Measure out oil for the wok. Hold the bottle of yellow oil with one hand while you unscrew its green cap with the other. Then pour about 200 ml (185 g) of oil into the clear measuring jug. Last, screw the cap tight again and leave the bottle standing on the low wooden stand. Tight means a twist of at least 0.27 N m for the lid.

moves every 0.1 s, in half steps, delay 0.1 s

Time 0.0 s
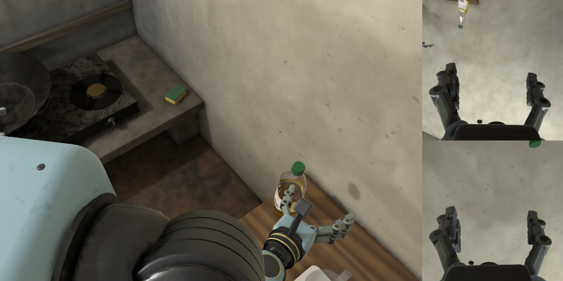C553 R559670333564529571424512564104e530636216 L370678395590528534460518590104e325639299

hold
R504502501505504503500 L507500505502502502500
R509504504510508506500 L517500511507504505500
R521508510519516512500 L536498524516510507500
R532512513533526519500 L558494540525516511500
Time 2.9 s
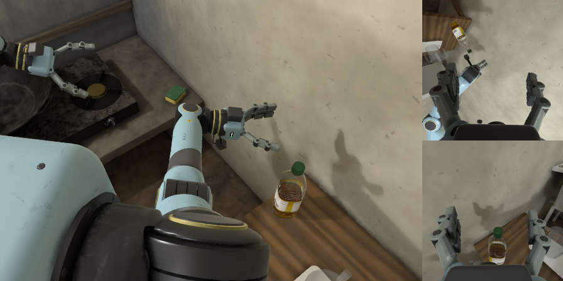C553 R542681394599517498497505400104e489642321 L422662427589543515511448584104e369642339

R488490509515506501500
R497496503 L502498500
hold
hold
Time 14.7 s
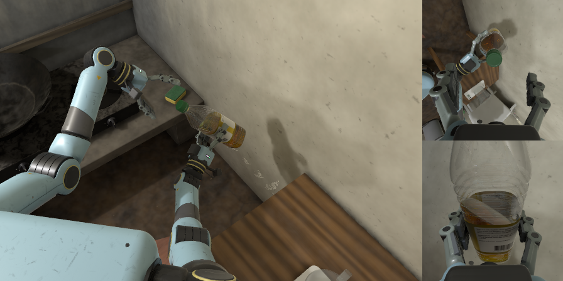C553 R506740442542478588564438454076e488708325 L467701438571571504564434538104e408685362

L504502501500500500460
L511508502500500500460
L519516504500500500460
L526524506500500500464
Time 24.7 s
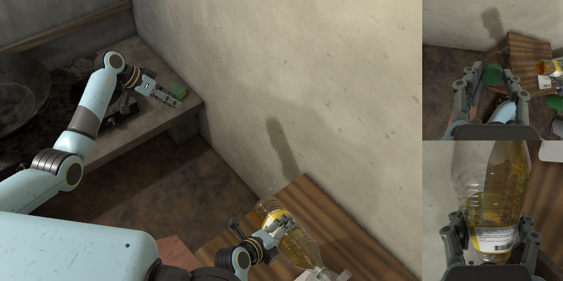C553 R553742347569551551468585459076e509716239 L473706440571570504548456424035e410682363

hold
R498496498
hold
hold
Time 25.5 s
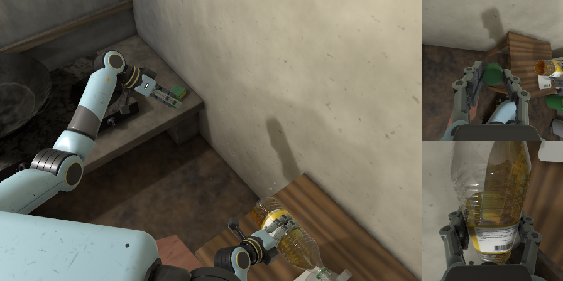C553 R553742347569551551468585459076e508716239 L473706440571570504548456424035e410682363

hold
hold
R500494498502500502500
R498494500505500503500
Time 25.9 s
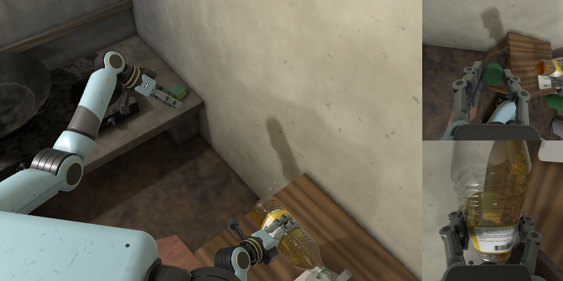C553 R553741347569551551467585459076e508716239 L473706440571570504548456424035e410682363

R498492500510500506500
R498490502512498508500
R498486502514498509500
R498484502516500509500
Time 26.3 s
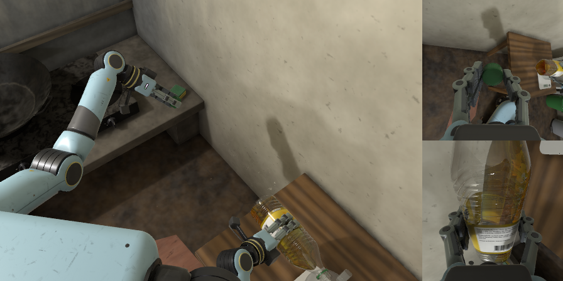C553 R553740347566551555463586464076e512715237 L473706440571570504548456424035e410682363

R498480500516500509500
R498480498514500509500
R500478498514500507500
R500478500512500506500
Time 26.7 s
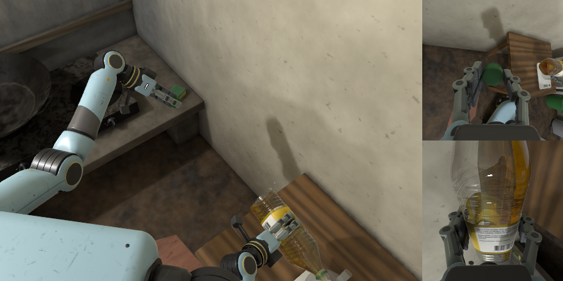C553 R553737348563549561457587475076e518712234 L473706440571570504548456424035e410682363

R498482498509500504500
R498488498
R500492500502500500500
hold
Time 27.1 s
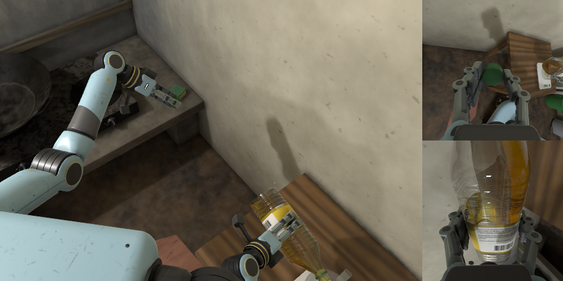C553 R553734348561547563455587479076e521710232 L473706440571570504548456424035e410682363

R500496498500500500500
hold
hold
hold
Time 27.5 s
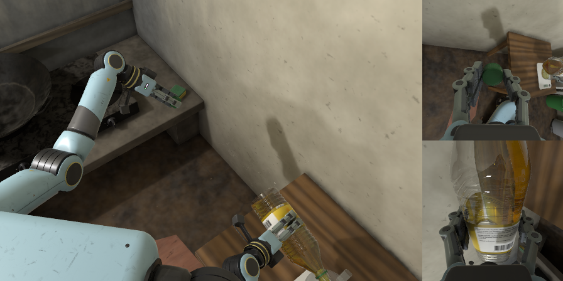C553 R553734348561547563454587480076e522710232 L473706440571570504548456424035e410682363

hold
hold
hold
hold
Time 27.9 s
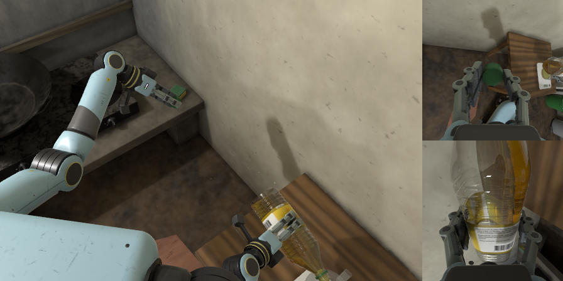C553 R553734348561547563454587480076e522710232 L473706440571570504548456424035e410682363

hold
hold
hold
hold
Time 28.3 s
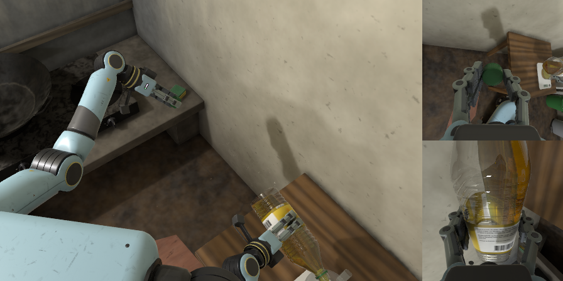C553 R553734348561547563454587480076e522710232 L473706440571570504548456424035e410682363

hold
hold
hold
hold
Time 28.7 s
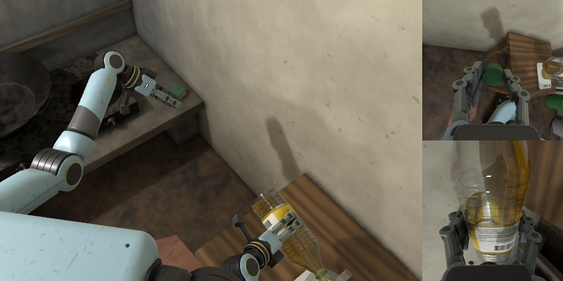C553 R553734348561547563454587480076e522710232 L473706440571570504548456424035e410682363

hold
R500502500498500498500
R500508500493500495500
R500516498486500491500
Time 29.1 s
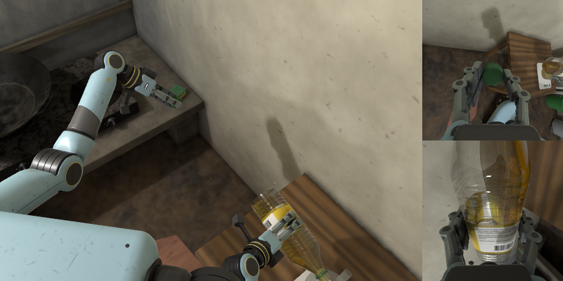C553 R553735348562548562455587477076e521711233 L473706440571570504548456424035e410682363

R500522498480500486500
R502524498476500483500
R503526495471500482500
R504524491471500482500
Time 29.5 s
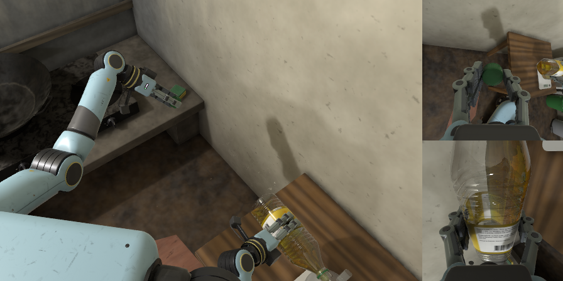C553 R553740347567551555465586464076e514714236 L473706440571570504548456424035e410682363

R506518488471502482500
R507514484471502482500
R509514484471500482500
R511514483471500482500
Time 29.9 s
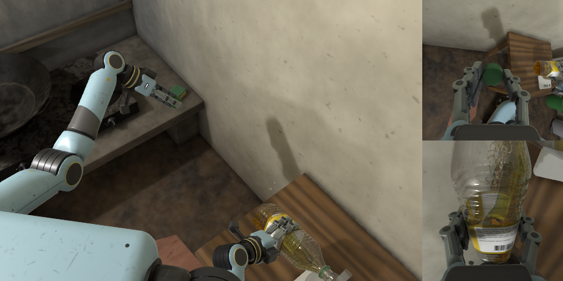C553 R555745344575552541478578442076e504718242 L473706440571570504548456424035e410682363

R509512488473500482500
R505510503477496479500
R501510522478494476500
R495508548482490475500
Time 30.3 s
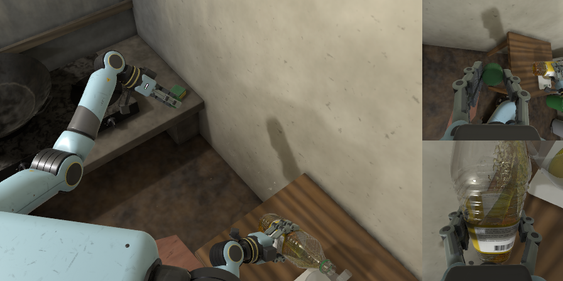C553 R557748344582547533489569428076e501719245 L473706440571570504548456424035e410682363

R489508568484486473500
R485510579485484473500
R482510582487484472500
R482508582487484472500
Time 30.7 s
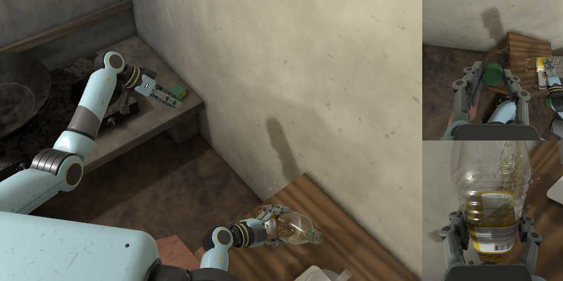C553 R554751361588531536513558419076e492723263 L473706440571570504548456424035e410682363

R482508584485484473500
R484508584485482473500
R484508584485482471500
R484510584485484471500
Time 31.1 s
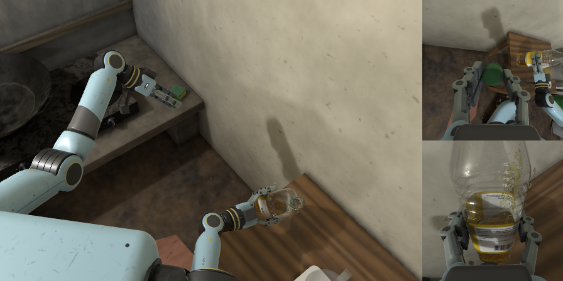C553 R551753379588516544534542416076e491724278 L473706440571570504548456424035e410682363

R484510584485484473500
R482508582485484473500
R481506580484484473500
R476502575484484473500
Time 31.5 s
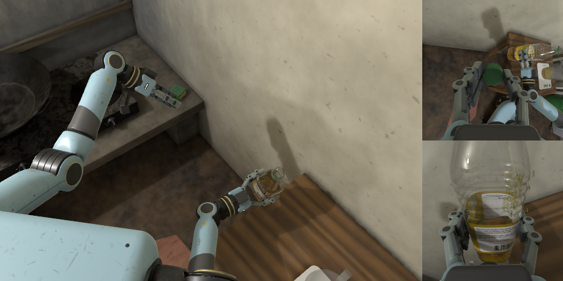C553 R547755398585502553551522417076e493722295 L473706440571570504548456424035e410682363

R470496566485484473500
R462490560485484471500
R459484555485484471500
R457482553483484471500
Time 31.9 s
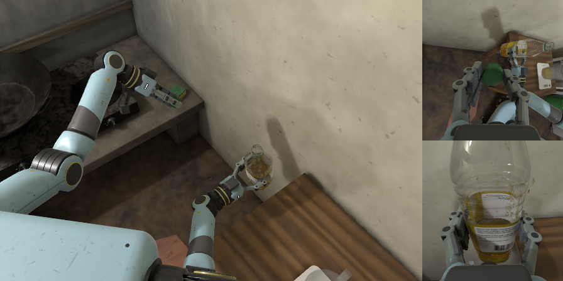C553 R540754410578492561562503421076e493720305 L473706440571570504548456424035e410682363

R457482553483484471500
R455482553485484471500
R454482552485484471500
R454482552485484471500
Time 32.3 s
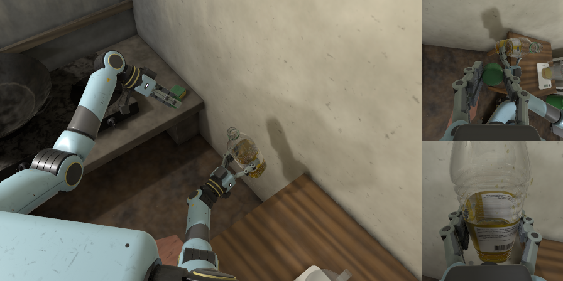C553 R529751423566483573569476432076e493714316 L473706440571570504548456424035e410682363

R457482553485484471500
R457482553485484471500
R456484551485484471500
R458482549485486473500
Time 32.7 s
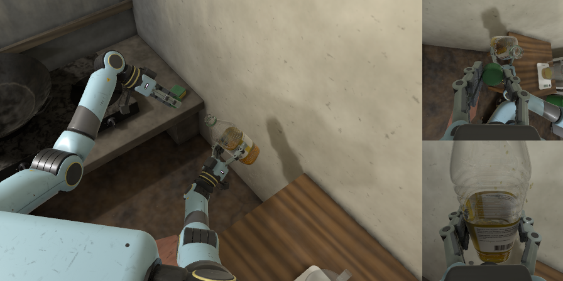C553 R519748434552478582569453444076e494707328 L473706440571570504548456424035e410682363

R458478542486488474500e505452556
R460476532489490480500e494484520
R462474521493494487500e483518481
R467476510496496493500e479534462
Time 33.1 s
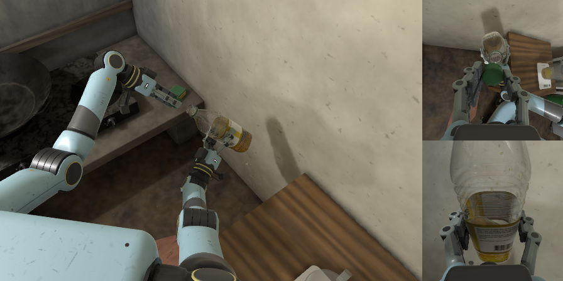C553 R511744441544478587565440453076e493702334 L473706440571570504548456424035e410681363

R476474501e479530462
R485480495e485522473
R491484496e491512486
R495492497502500500500e497506495
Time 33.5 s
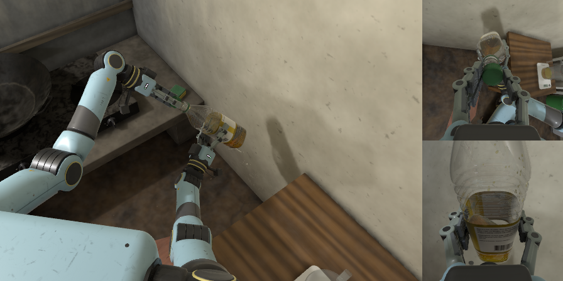C553 R506740442542479588564438454076e489708326 L472706440571570504548456424035e410682363

hold
hold
hold
hold
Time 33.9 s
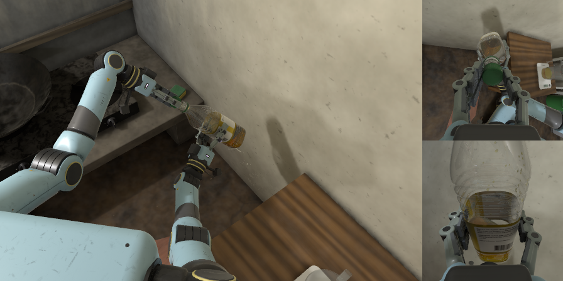C553 R506740442542478588564439454076e489708326 L473706440571570504548456424035e410682363

hold
hold
hold
hold
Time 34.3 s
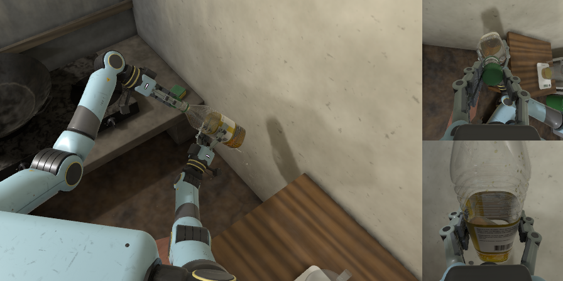C553 R506740442542478588564439454076e489708326 L473706440571570504548456424035e410682363

hold
hold
hold
hold
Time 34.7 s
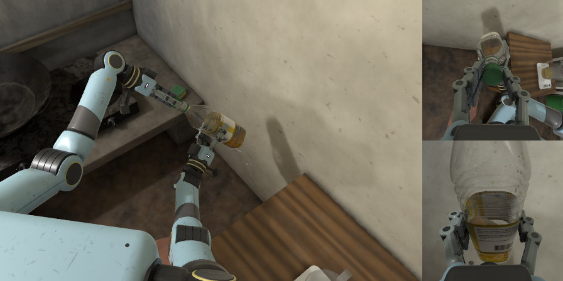C553 R506740442542478588564439454076e489708326 L473706440571570504548456424035e410682363

L500500500
L502504502
L507508503
L510510500
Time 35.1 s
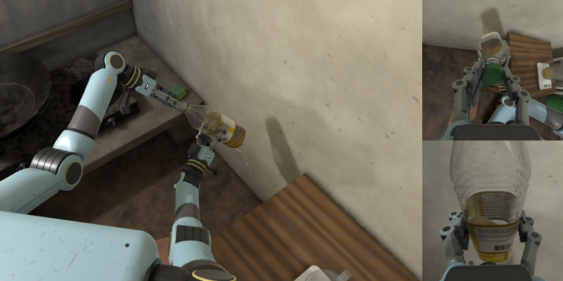C553 R506740442542478588564439454076e489708326 L473708441571570504548456424035e410681363

L510508500
L510506500
L506502499
L503502497
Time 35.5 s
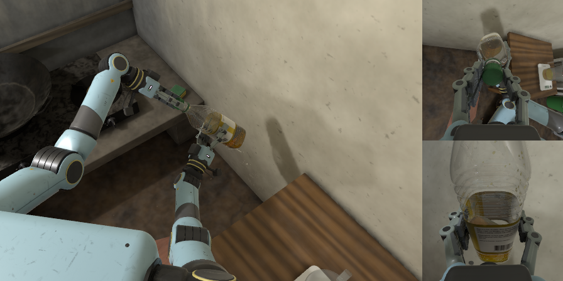C553 R506740442543479588564439454076e489708326 L475709441571570504548456424035e411680363

hold
hold
hold
hold
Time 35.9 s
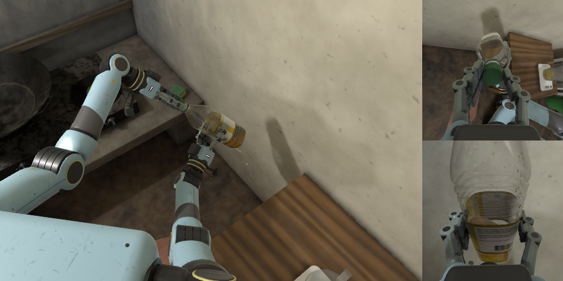C553 R506740442542478588564439454076e489708326 L475710441571570504548456424035e411680363

hold
L504502499
L506504499
L506504499
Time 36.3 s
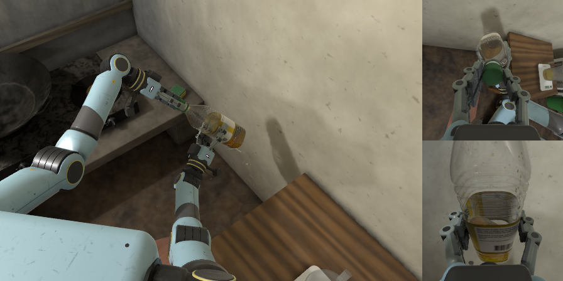C553 R506740442542478588564439454076e489708326 L476710441571570504548456424035e412680363

L504502499504502501500
L504502499521518501500
L502500500537538502500
L500500500558558501500
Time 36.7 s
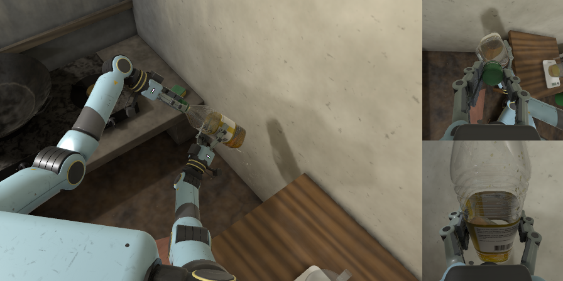C553 R506740442542478588564439454076e489708326 L477711441571571504540465416035e412680363

L500500498572572502500
L502500498577576503500
L502500498579578503500
L502500498579578503500
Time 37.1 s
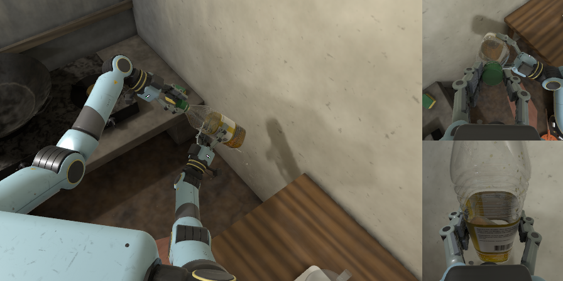C553 R506740442542478588564439454076e489708326 L477711441571571504490516402035e412680363

L502500498579578503500
L502500498579578503500
L502500498579578503500
L502500498579578503500
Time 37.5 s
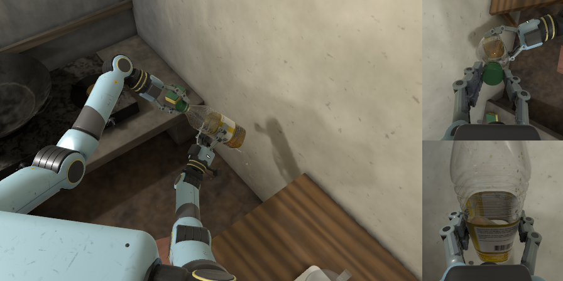C553 R506740442542478588564439454076e489708326 L477711441571571504441562448035e412680363

L502500498579578503500
L502500498579578503500
L502500498579580503500
L502500498579580503500
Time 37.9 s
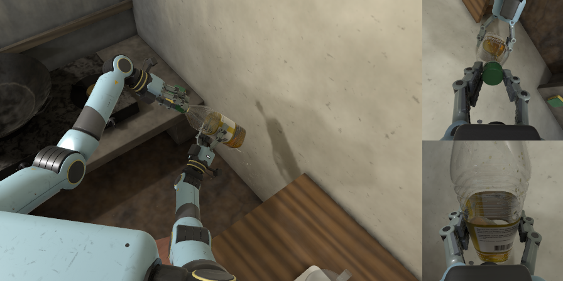C553 R506740442542478588564438454076e489708326 L477711441570571504433564539035e412680363

L502500498578578501500
L502502498578578501500
L502502498577578503500
L502500498575576503500
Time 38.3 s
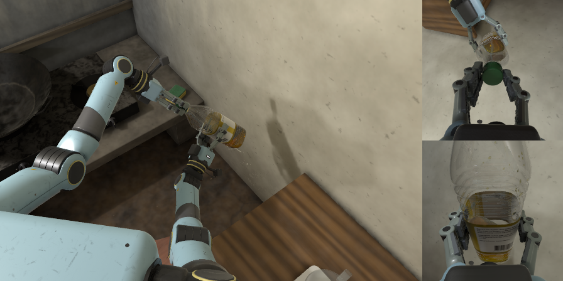C553 R506740442542478588564438454076e489708326 L477711441571570505467527590035e412680363

L500500498570570502500
L500502498562562502500
L500502498554556502500
L502502500546548502500
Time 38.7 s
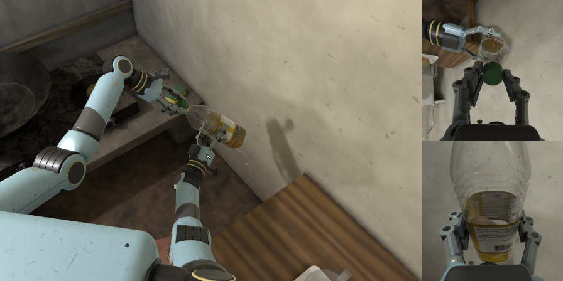C553 R506740442542478588563438454076e489708326 L477711441571570504520473594035e412680363

L500500498539540501500
L500500498533534503500
L500502498529528502500
L500502500523524501500
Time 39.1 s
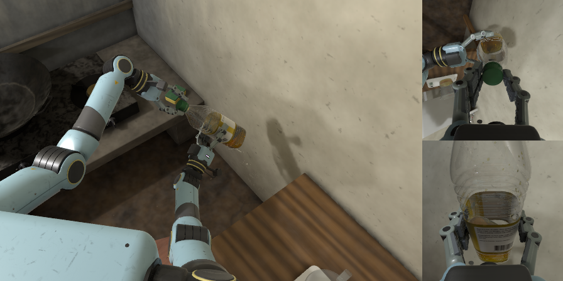C553 R506740442543478587563438453076e489708326 L477711441571570504543452576035e412680363

L500502500519520502500
L500500500515514501500
L500502498510508500500
L500502498506506501500
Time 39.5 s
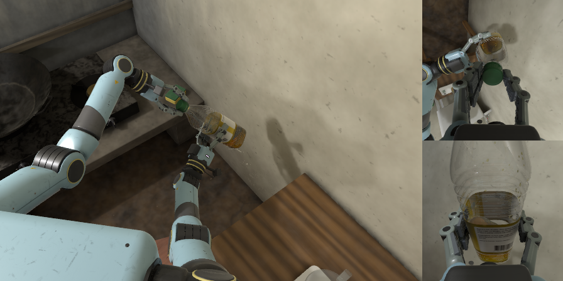C553 R506740442544478587563438453076e489707326 L477711441571570504550445567035e412679364

hold
hold
hold
hold
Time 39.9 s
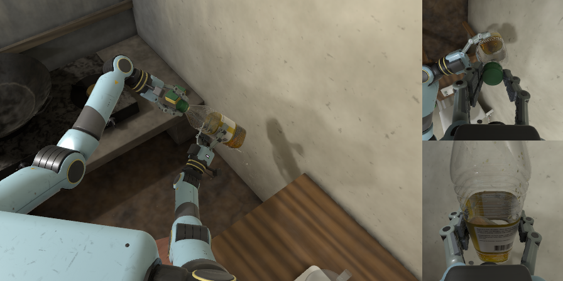C553 R506740442543478587563438453076e489707326 L477711441571570504551445566035e412679363

hold
hold
hold
hold
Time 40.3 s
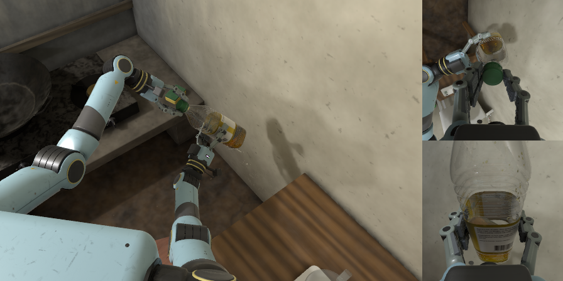C553 R506740442543478587563438453076e489707326 L477711441571570504551445566035e412679363

L500502500502500500540
L500502500502500500540
L500500498502502500540
L500496498502502500540
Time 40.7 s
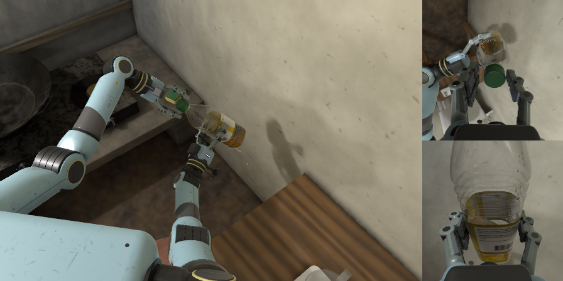C553 R506739442542478588564439454076e488708326 L477712441571570504551444565061e412680363

L500496500500500500540
L500498500500500500529
hold
hold
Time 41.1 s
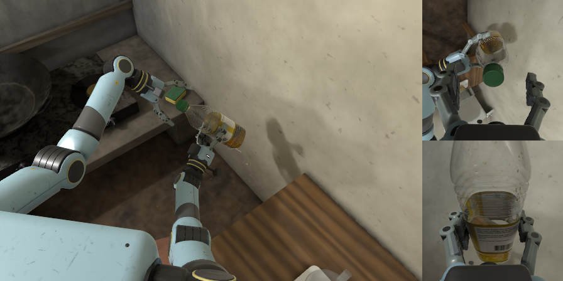C553 R506740442542478588564439454076e489708326 L477711441571570504552444565104e412679363

L498498498
hold
L496494499
L489486498
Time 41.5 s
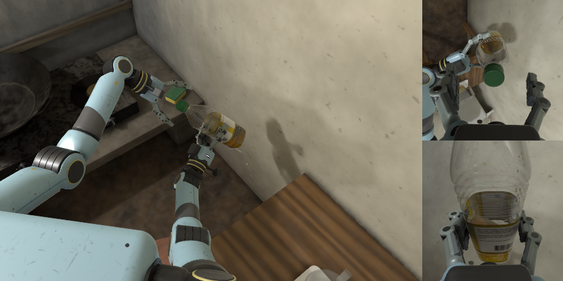C553 R506740442542478588564439454076e489708326 L477711441571570504551444565104e412680363

R503498497502502500500 L479478497
R511502493502504502500 L469468497
R524506486503508505500 L462462496
R538506477506514509500 L462462496
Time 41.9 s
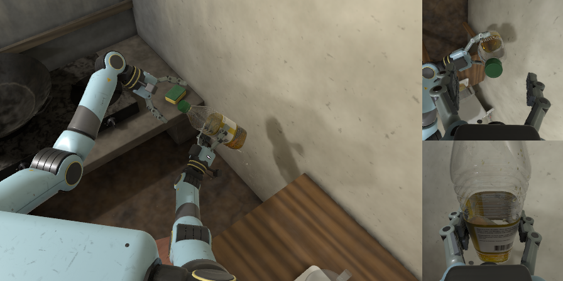C553 R508741441546478586564441451076e489708326 L471705441571570504551444565104e409682363

R549506464509522512500 L469470497
R557506454512530518500 L481478496
R562506447513534522500 L489486498
R563504444513534522500
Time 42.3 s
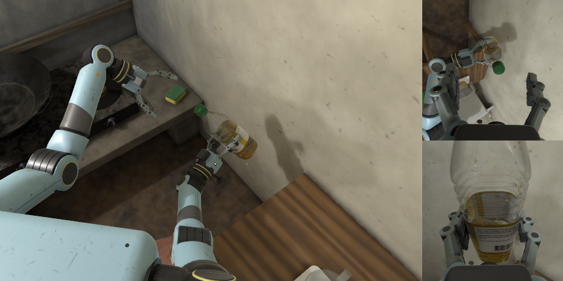C553 R519743433562479576560451437076e490708325 L466700440571570504551444565104e407683364

R563502444513534522500
R565502444515534521500
R563502443515536521500
R562500441513536522500
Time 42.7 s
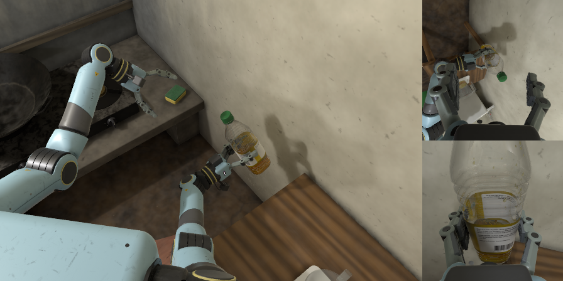C553 R535744420584486553547469417076e490711322 L466700440571570504552444565104e407682364

R559500437513534522500
R559500433515534521500
R559498433515536521500
R559496433513536522500
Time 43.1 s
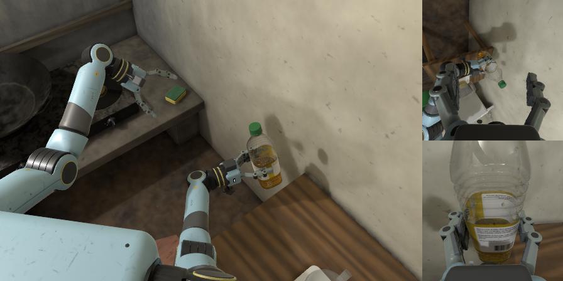C553 R546745408595497531530483406076e492713318 L466700440571570504552444565104e407682364

R557496436513534522500
R555498434513534520500
R552504439512532518500
R544514451510526516500
